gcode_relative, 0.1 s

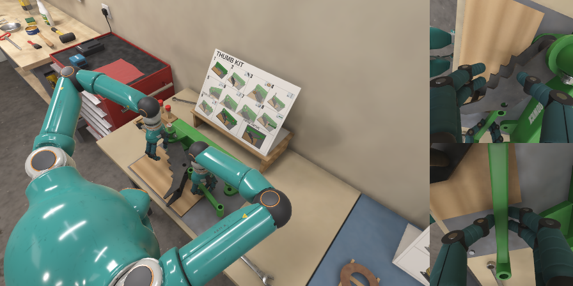R 389 -48 60, 1 -4 -100, 98 -18 2, 13, tips 0 -15 145, 12 15 146, -12 14 147. L 368 181 132, 0 1 -100, 97 25 0, 45, tips 0 32 145, 12 -31 147, -12 -31 147. Base. Camera 60 -404 900, 48 44 -75, 68 -73 0

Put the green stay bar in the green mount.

T1 G91 G1 X0.0 Y0.2 Z-0.9 A0.0 B0.0 C0.0 S0.4
T2 G91 G1 X0.0 Y0.0 Z0.0 A0.0 B0.0 C0.0 S45.7
